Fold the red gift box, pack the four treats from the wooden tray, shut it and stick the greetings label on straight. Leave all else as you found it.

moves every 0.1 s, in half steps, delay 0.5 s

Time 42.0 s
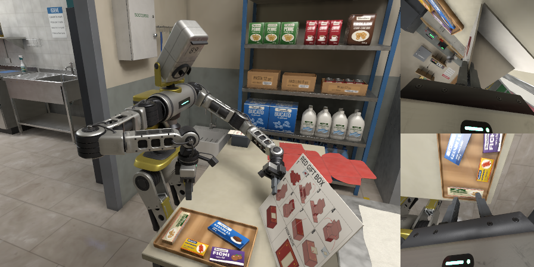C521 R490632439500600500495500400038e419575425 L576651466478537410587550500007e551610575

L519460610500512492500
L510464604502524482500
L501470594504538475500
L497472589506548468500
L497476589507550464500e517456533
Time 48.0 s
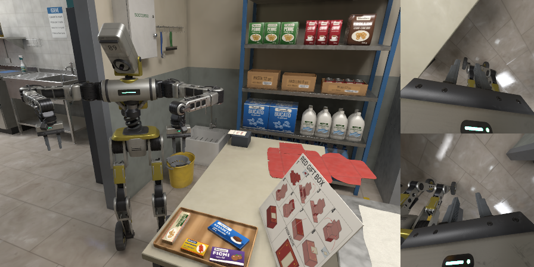C521 R322632536500600500413500451038e272575589 L475634531500600500401500483033e521578586

B500500564
R501500499 B500500570
B500500575
L501500501 B500500579
B500500581
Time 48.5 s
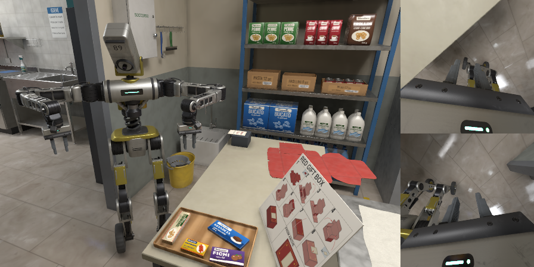C521 R337632525500600500421500438038e278575572 L488634544500600500405500469033e525578603

B500500582
B500500582
B500500581
B500500579
B500500576
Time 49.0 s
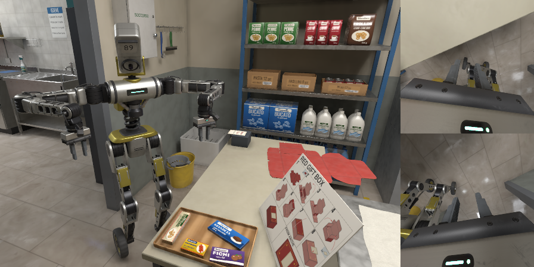C521 R370632511500600500444500417038e302575536 L509634575500600500419500442033e525578646

B500500571
B500500566
B500500559
B500500552
B500500544
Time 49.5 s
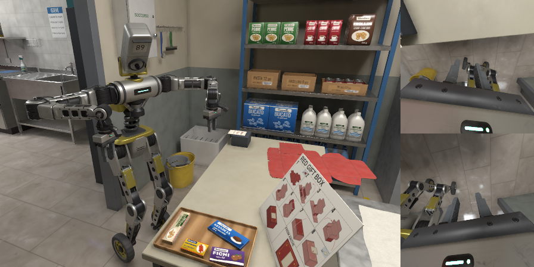C521 R401632508500600500468500405038e326575516 L518634607500600500438500422033e517578676

L499500499 B500500536
B500500526
R497500500 B500500517
L500500497
hold
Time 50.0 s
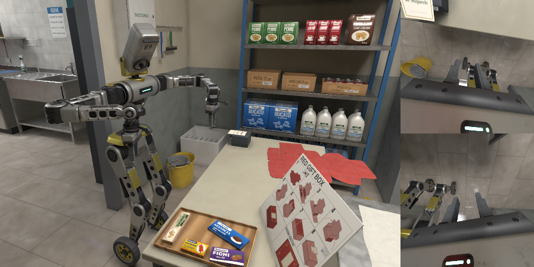C521 R429632512500600500491500400038e358575500 L519634636500600500458500409033e499578705

hold
hold
hold
B502500500
B509500500
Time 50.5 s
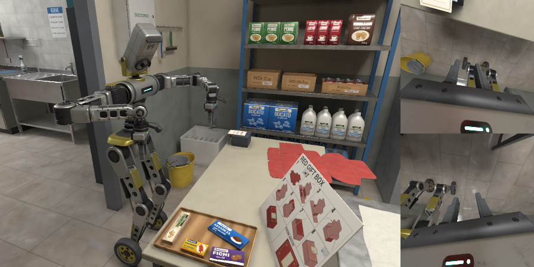C521 R435632514500600500497500400038e365575498 L518634642500600500463500407033e494578710

B520500501
B531500502
B541500502
B550500502
B557500502
B563500502
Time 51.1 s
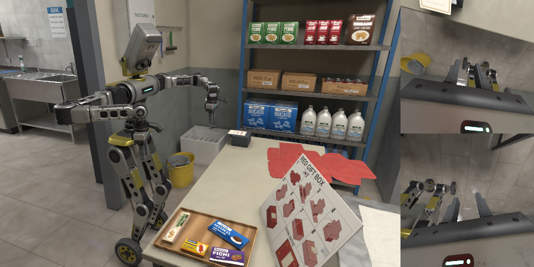C521 R437632513500600500497500400038e365575498 L520634641500600500463500407033e496578709

B566500502
B567500502
B567500503
B565500503
B560500502
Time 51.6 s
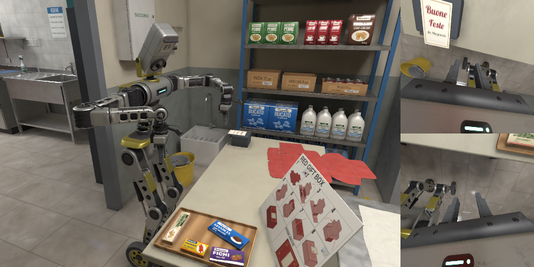C521 R461632504500600500498500400038e388575489 L543634633500600500464500407033e517578702

B554501502
B547501502
B538500502
B528500501
B517500500
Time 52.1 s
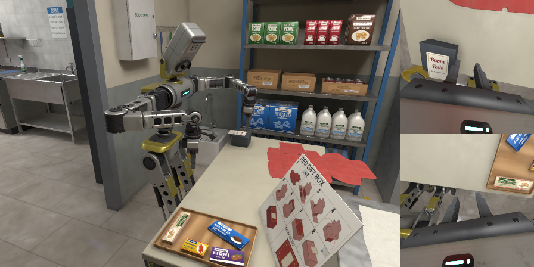C521 R496632491500600500499500400038e422575476 L577634621500600500465500407033e549578690

hold
hold
B500500500
B505500500
B513500500
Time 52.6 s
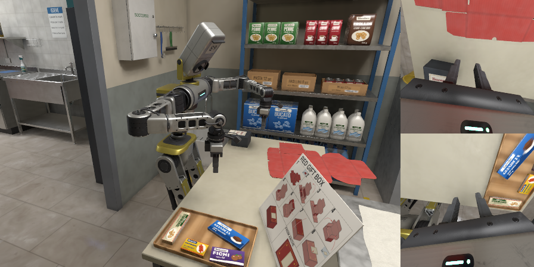C521 R517632484500600500499500400038e446575467 L597634614499600500465500406033e572578682

B517500500
B513500500
hold
hold
hold
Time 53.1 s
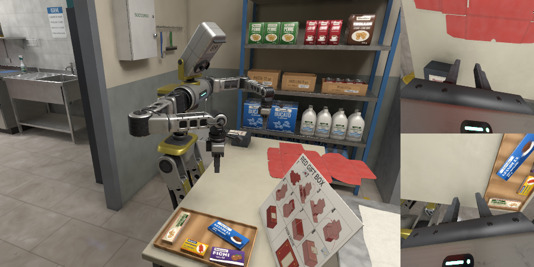C521 R518632483500600500499500400038e448575467 L599634613500600500465500406033e574578681

hold
hold
hold
R536516522500502500496 L520534522500496500491
R571532543500504500492 L542568546500490500482
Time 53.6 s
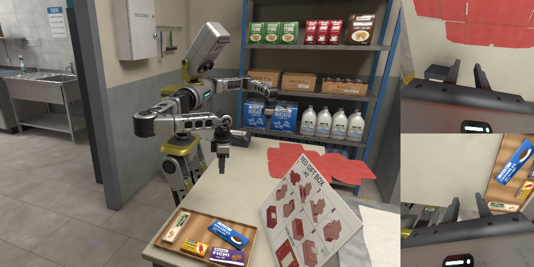C521 R521632482500600500499500400038e452575465 L602634612500600500465500406033e577578680

R588538555500506500500 L552586558500488500500
R585538555500506500495 L550582558500488500493
R584538554500506500500 L547580555500488500500
R587538554499506499496 L548580553499490499494
R587536554500506497500e607512517 L544572549499490499500
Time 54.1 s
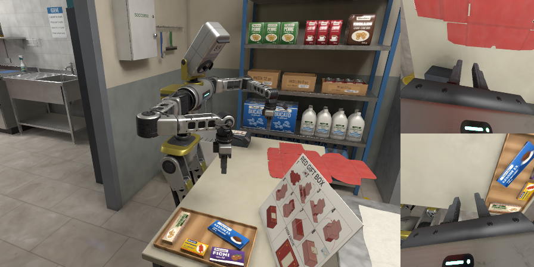C521 R526634485500600500498500400030e455575464 L605639615500600500467500406015e577579680

R584536554501506499495e604512525 L535558541501492499500
R584536551501506499500e599514532 L519534524501496499500
R585538552500506500496 L507512507
R585536552499506499500
R584536554499506499497
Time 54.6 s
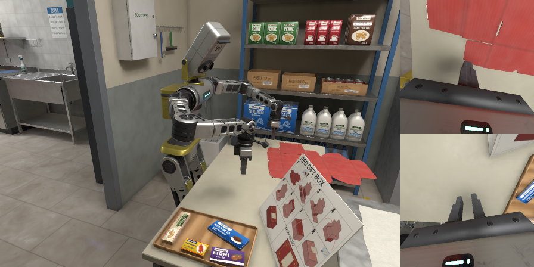C521 R549644500499600500493500400021e486578462 L618661630499600500477499403000e574586684

R585536552500506497500
R585538552501504499500 L500500500
R585538552501504499500
R584536551499506499492
R576532545499506499500
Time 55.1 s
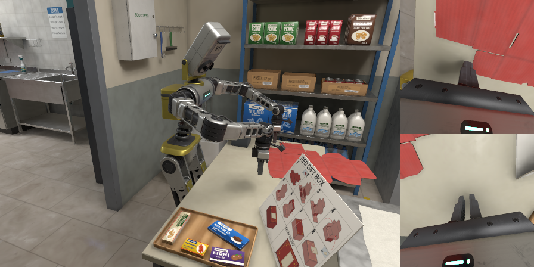C521 R572654514499600500487500401008e513583472 L621667634500600500480500402000e573589683

R563526537
R536516522500502497500
R514504506
hold
hold
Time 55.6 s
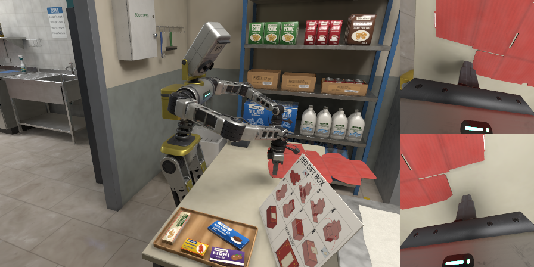C521 R594664529499600500481500402000e533591491 L621667634500600500480500402000e573589683

hold
hold
R500518500e504502507 L500518497
R500536503 L500536497
R501540504 L500540497
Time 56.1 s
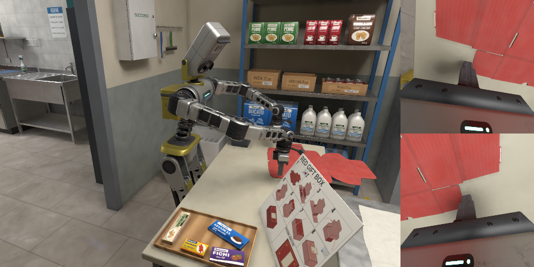C521 R601667533500600500480500402000e538594502 L621667634500600500480500402000e573589683

R501532504 L499532496
R501516501 L499518499
R500506500
hold
hold
L500504500
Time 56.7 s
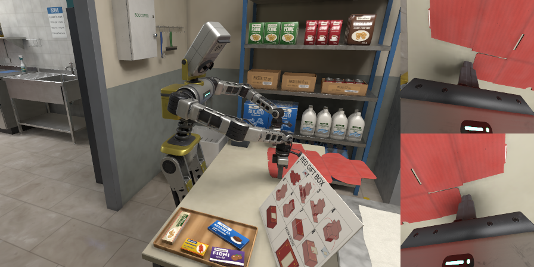C521 R601673533500600500480500402000e539596504 L621673634500600500480500402000e574591681

L500506500
hold
hold
R500502503 L500506497
R501502507 L499504493
R502500511 L498502489
R502500514 L498500486
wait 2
R503496506 L499496490497500500500
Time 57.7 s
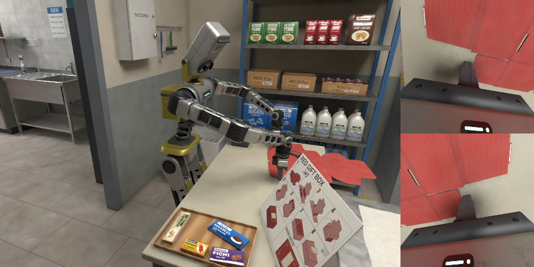C521 R601675534501600500480500402000e539597505 L621675634500600500480500402000e574592680

R501490507 L499490490e503490500
R502480509 L499482490
R502474511 L499476490
R502472514 L498472486
R502470517 L498468486
R503468519 L497468481
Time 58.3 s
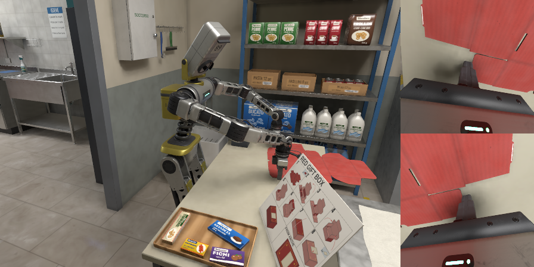C521 R601675535500600499480499402000e539597505 L621675633500600501480501402000e575592680

R503470521 L497470479
R505474523 L497474476
R505478523 L497476479
R501484510 L499484490
R498494491 L502494509
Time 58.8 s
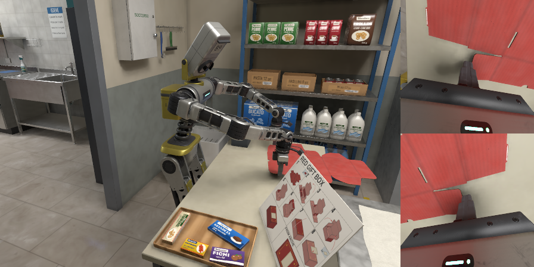C521 R601668536500600499480499402000e540594504 L621669631500600501480501402000e575589681

R495516477e494502487 L506516522
R494540473e492512491 L506540527
R494556476 L505556523
R497556481 L505556517
R499536490 L502536509
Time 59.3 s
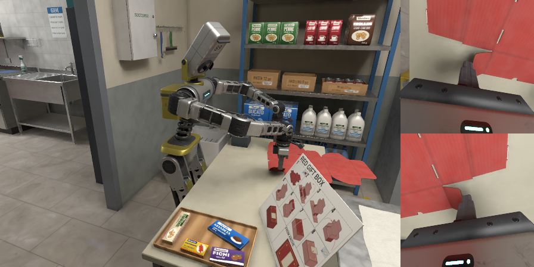C521 R602662539500600500480500402000e540591504 L620662628500600500480500402000e575587681

hold
hold
hold
R502500509 L498500489
R505498517 L495498480
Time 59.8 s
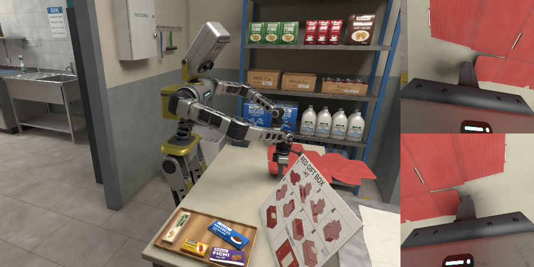C521 R601672533500600500480500402000e539595503 L621672634500600500480500402000e574590681

R505486520 L495486480
R503472516 L497472484
R505464523 L495464477
R504466529 L494464473
R507468534 L495468467e509482492
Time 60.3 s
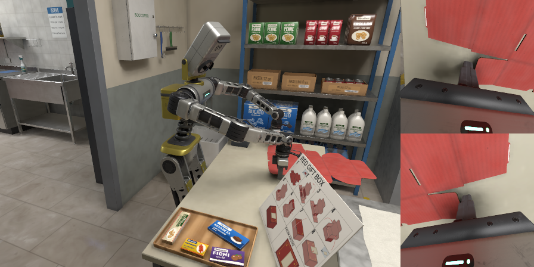C521 R601674534500600500480500402000e539596504 L621674633500600500480500402000e574591681

R507472537503498500500 L493472463497500500500e512486486
R509474546513498499500 L491474454487500504500
R511478554521500497500 L489478446478500506500
R511490557523500495500e500504506 L489488446476500506500
R510500559520500495500e504506513 L489498446480500505500
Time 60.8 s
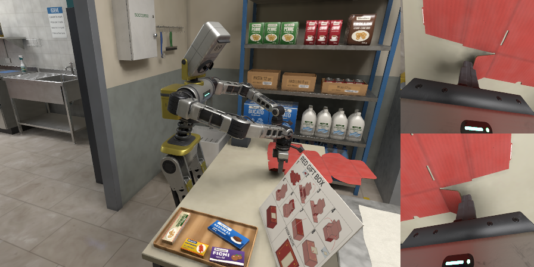C521 R602666539500600499480499402000e540593506 L620666628500600500480500402000e575589680

R511510557513500496500 L489510446489500502500
R511518554 L490520444
R510530547 L491532451
R508540541 L491540460
R506546530 L493544471
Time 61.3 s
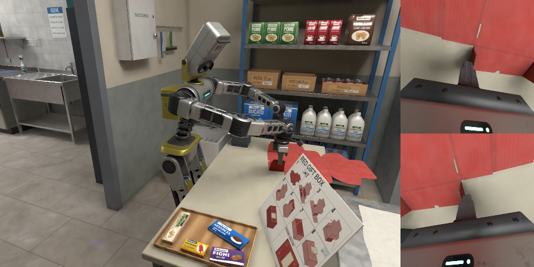C521 R605661553503599515480515403000e542592509 L617661614497599485481484403000e577588678

R503544519 L497542481
R502526509 L498528491
R500504500499500501500 L500504500
R498470489493500501500 L502470511507500499500
R497440476487500504500 L506440524513500496500e505462512
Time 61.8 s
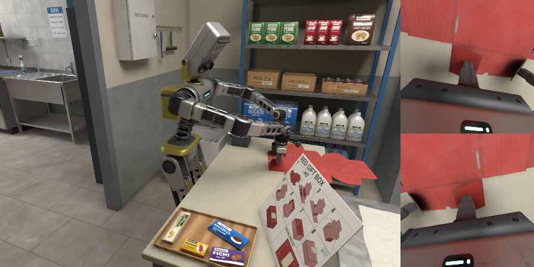C521 R607668564504598517480517404000e544596519 L615668602496599483481483403000e580592671

R494430457489500502500 L509430540510500496500
R489442446 L511442554507500499500
R486462437489500502500e494468452 L513462562513500499500
R487478441480500505500e497472476 L513478559519500497500
R492490464484500503500e502484493 L507492537516500497500
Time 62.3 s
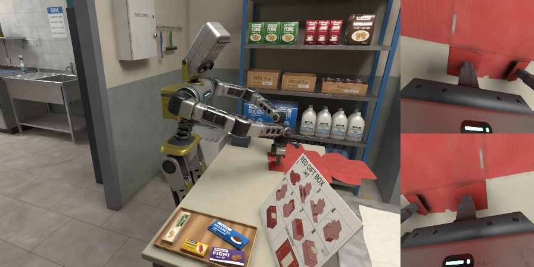C521 R607666564503599512480512403000e545596521 L615666603498599488480488403000e580592669

R498498486494500503500 L504498513
hold
hold
R498480507500500500511 L496480496500500500511
R496464514500500500538 L493462490500500500538
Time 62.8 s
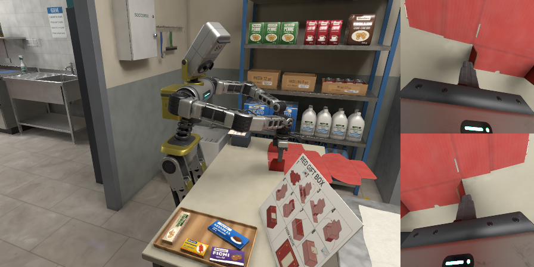C521 R604657550501600501480501402000e544589512 L618657617500600498481498402000e579586676

R498472518 L489472485
R498494521 L488496484
R499504514 L492506488
hold
hold
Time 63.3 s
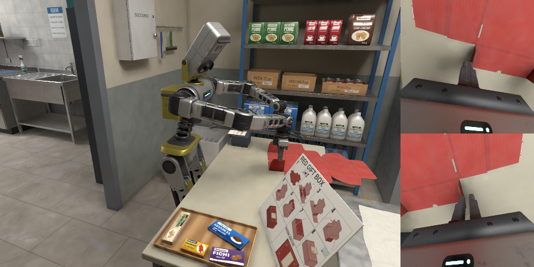C521 R604654551500600500480500402024e544587512 L617654616500600500480500402012e579585676

hold
R501528501 L500530500
R500556503500500500484 L501558499500500500484
R500568506 L501566499e504520486
R501556504 L502554496
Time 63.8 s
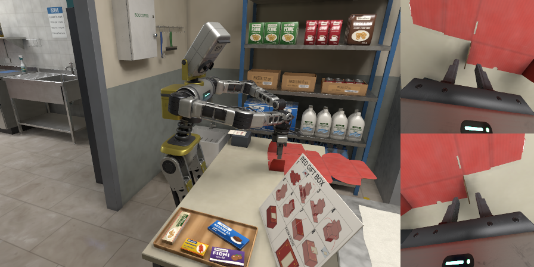C521 R604652554500600500480500402038e545586513 L616652614500600500480500402038e579584675

R500532503 L500532497
hold
hold
R500500500500500500478 L499498499500500500478
hold
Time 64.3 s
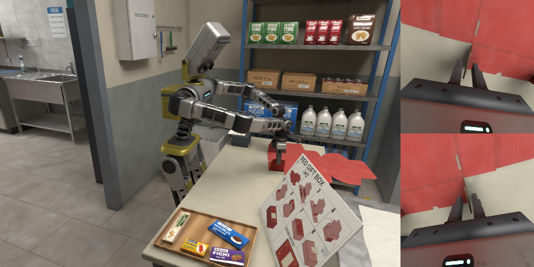C521 R604664555500600500480500402022e545593517 L616664613500600500480500402022e580589672

L500500500
hold
hold
hold
R476500492 L482500495500502500500
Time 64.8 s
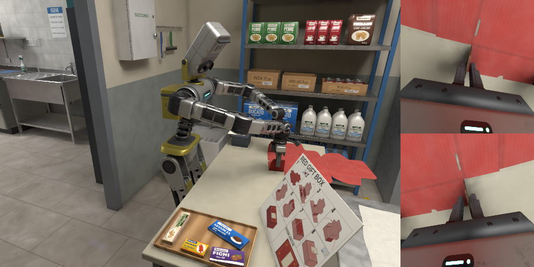C521 R604666555500600500480500402004e545594517 L616666613500600500480500402003e580589672

R451500485499502501500e482490444 L460500488
R428500477500504500500e475486425 L439500480501504499500
R413500476500506500500e466492420 L428500477503506500500
R406500474499506501500e461494424 L422500476501506501500
R406502474499506501500 L421500475501506501500
R406502474499506501500 L421500475501506501500
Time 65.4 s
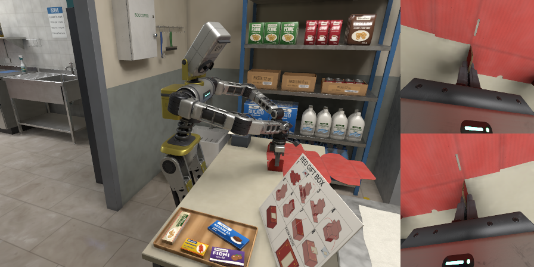C521 R601666554500600500479500402002e544594515 L613666612500600499479499402002e580589672

R405502473499506501500 L419500473501506501500
R405502475499506501500 L421500475501508501500
R405502475499506501500 L421502475501508501500e508508474
R406502474499506501500 L421502475503506500500
R409502474499504501500 L423500475503506500500
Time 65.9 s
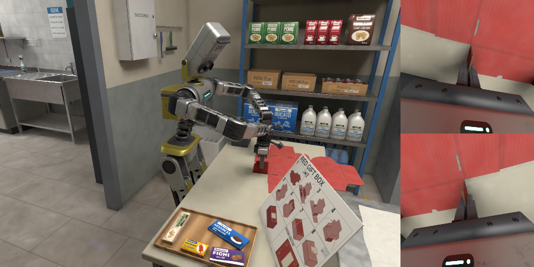C521 R578666548501600501473501404002e535591495 L594666605500600499474499403002e579590673

R423502478499504501500 L435500478501506501500
R440500484 L450500483
R467500490 L471500491
R487502495499500501500 L490500498501500499500
hold
